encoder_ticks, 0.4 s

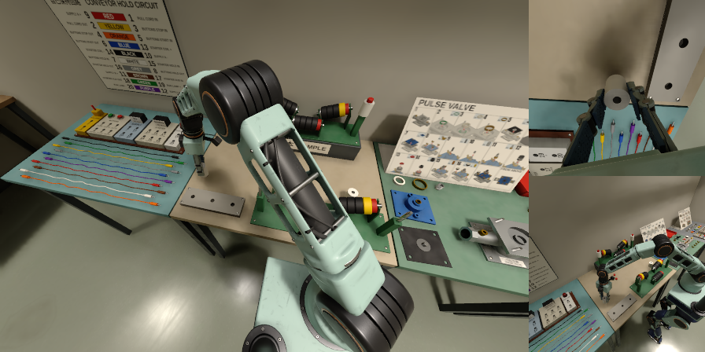R joints -52 49 -1 74 9 53 116, 399 511 76, -4 13 -99, -94 -34 0, 39. Torso joints 380. Base. Camera -8 151 657, 58 13 -80, 21 -98 0
1459,2607,2036,2885,2154,2654,3368,39,380,0,0,2048

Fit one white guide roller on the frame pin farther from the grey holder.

1545,2460,2067,3046,2140,2667,3184,29,380,0,0,2048
